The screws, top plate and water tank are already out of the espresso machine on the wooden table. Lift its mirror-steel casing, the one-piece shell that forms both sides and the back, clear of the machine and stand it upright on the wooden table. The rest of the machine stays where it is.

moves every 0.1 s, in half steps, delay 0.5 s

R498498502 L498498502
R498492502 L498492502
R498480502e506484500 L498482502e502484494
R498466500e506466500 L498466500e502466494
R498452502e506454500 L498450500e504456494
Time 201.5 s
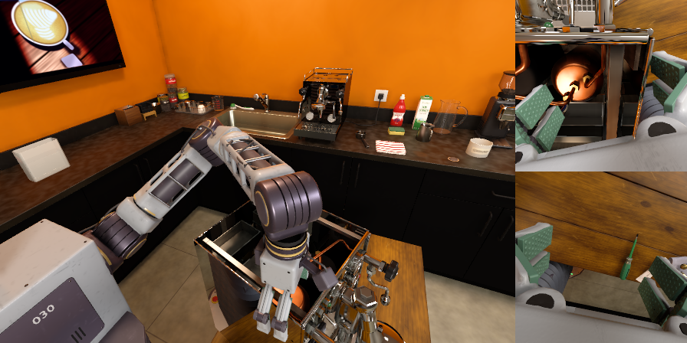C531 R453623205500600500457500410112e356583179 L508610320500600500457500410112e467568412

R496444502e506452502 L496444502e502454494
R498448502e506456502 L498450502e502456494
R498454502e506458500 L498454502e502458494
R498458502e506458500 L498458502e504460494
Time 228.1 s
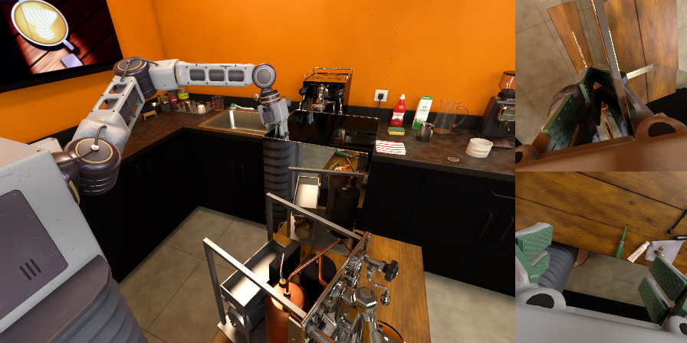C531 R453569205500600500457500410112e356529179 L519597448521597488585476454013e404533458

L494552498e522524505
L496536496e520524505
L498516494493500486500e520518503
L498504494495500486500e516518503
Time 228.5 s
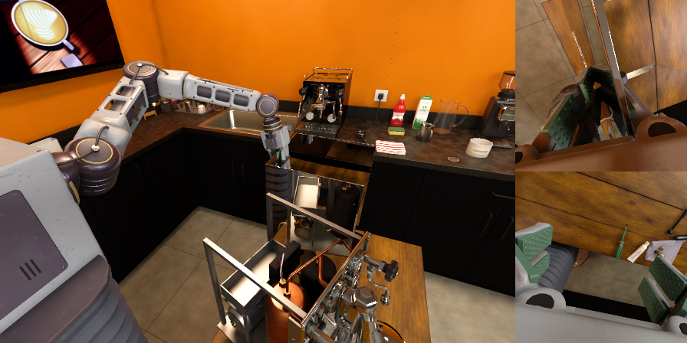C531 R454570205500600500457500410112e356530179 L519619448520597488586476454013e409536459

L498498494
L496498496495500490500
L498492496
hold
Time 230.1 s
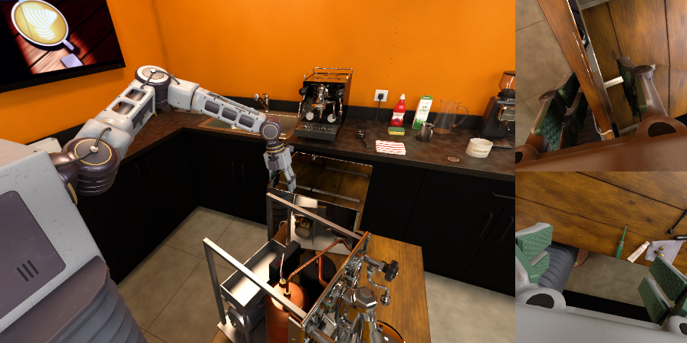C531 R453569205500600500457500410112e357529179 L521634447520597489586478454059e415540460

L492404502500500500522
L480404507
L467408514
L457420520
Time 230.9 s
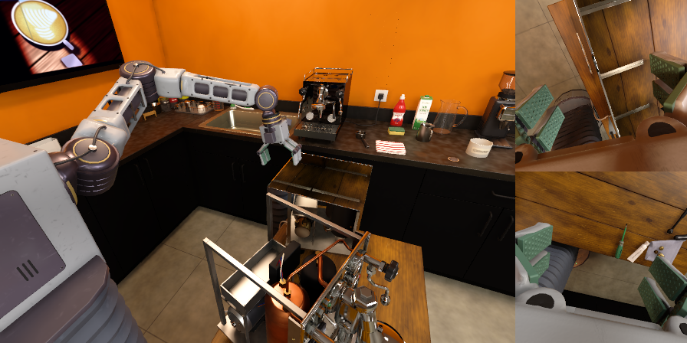C531 R453570205500600500457500410112e357529179 L517603449520597490586478454112e404534459

hold
hold
R496498498
hold
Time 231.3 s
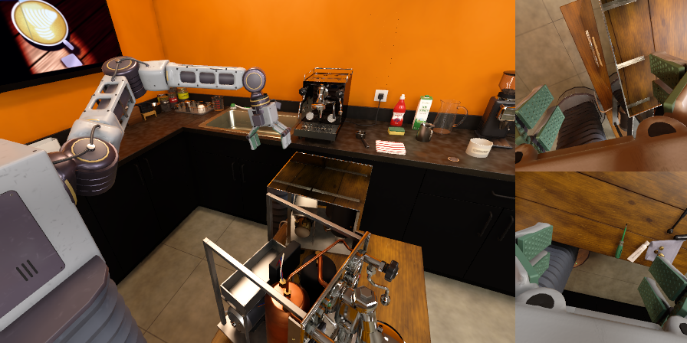C531 R453569205500600500457500410112e357529179 L509593453520597490586477453112e396532458

hold
L494496500
L496496500
hold
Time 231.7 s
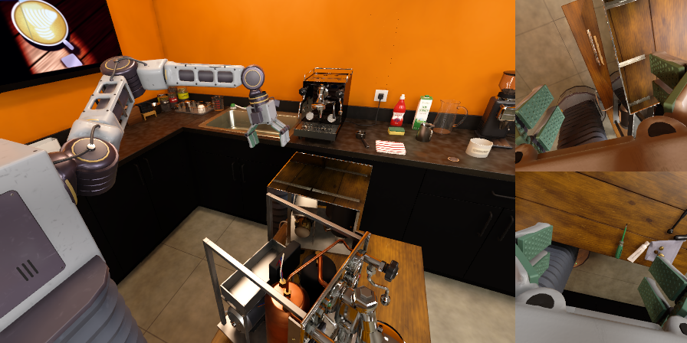C531 R453570205500600500457500410112e357529179 L509593453520598490586478453112e396532458

L498496500
hold
R496498500
hold
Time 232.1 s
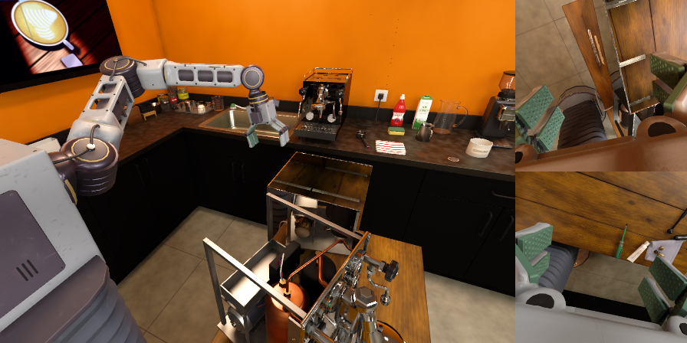C531 R453569205500600500457500410112e356529179 L508593453520597490586478453112e396532458

hold
hold
hold
hold
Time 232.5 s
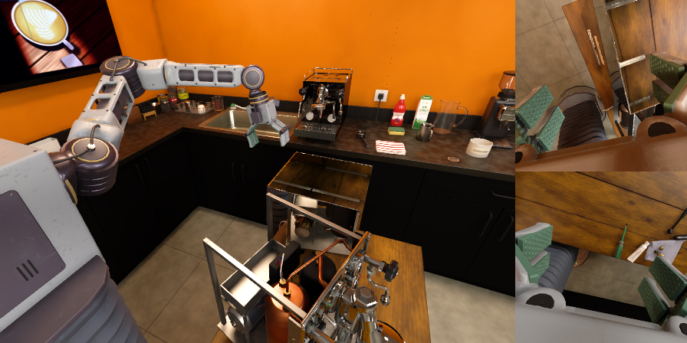C531 R453570205500600500457500410112e357529179 L508593454520598490586478453112e396532458

hold
hold
hold
hold
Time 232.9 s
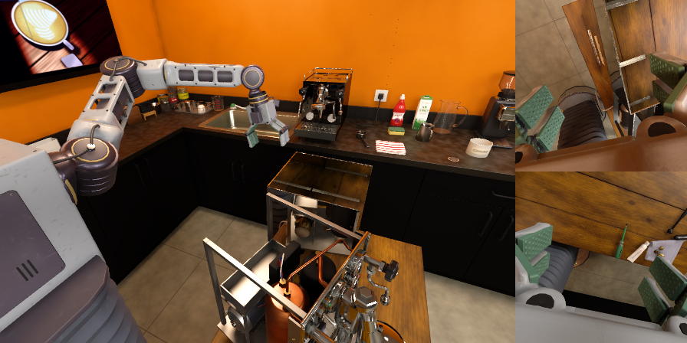C531 R453570205500600500457500410112e357529179 L508593454520598490586478453112e396532458

hold
hold
hold
hold
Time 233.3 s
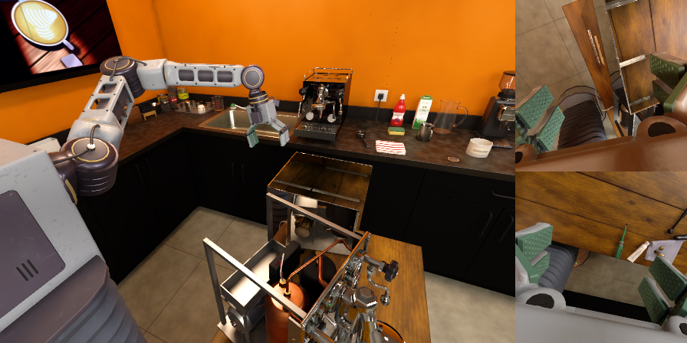C531 R453570205500600500457500410112e357529179 L508593454520598490586478453112e396532458

done
